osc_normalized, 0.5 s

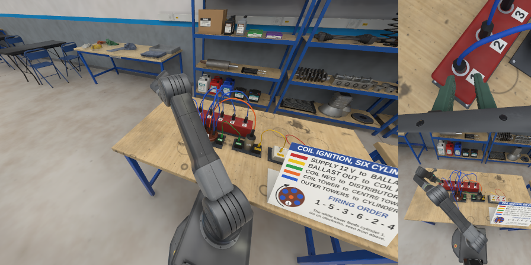R 630 419 144, 31 -40 -86, -77 -64 2, 27. Base. Head 22 44. Camera -92 33 658, 67 26 -70, 37 -93 0

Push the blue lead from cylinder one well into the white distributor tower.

[-0.325, -0.077, 0.076, 0.129, 0.356, 0.413, 0.51, 0.000, 0.000, 0.000, 0.000, 0.000]
